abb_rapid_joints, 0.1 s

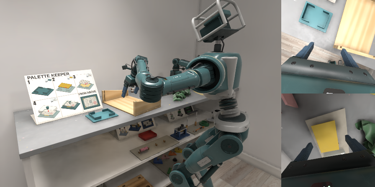R joints 47 68 -32 74 70 -103 -68, 444 -552 76, -2 -1 -100, -90 44 1, 108. L joints 76 67 -63 124 76 -86 43, 449 257 166, 41 -9 -91, -21 -98 0, 90. Torso joints 329. Base. Camera -103 1093 447, 48 -83 -27, -87 -50 0
T_ROB_R: MoveAbsJ [46.6,67.9,-31.7,74.0,70.0,-102.5,-68.0], vmax, fine, tool0;
T_ROB_R: g_MoveTo 107.7;
T_ROB_L: MoveAbsJ [75.9,66.7,-63.3,124.2,76.0,-86.2,42.5], vmax, fine, tool0;
T_ROB_L: g_MoveTo 90.4;
Set_torso [328.8];
Set_base [0.0,0.0,0.0];

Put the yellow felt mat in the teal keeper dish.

T_ROB_R: MoveAbsJ [46.6,67.8,-31.7,74.1,69.9,-102.5,-67.9], vmax, fine, tool0;
Set_base [-0.1,-0.2,0.0];
